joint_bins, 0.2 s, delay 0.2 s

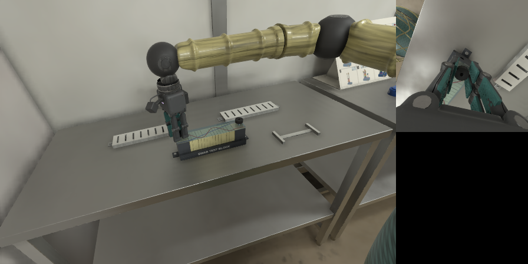R joints 93 -2 90 87 -87 -91 163, 634 310 94, 0 -1 -100, 96 27 0, 24. Torso joints 601. Base. Camera 95 359 457, 80 -17 -57, -27 -96 -10

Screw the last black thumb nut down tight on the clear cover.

128 128 128 128 128 128 120 1 128 128 128 128
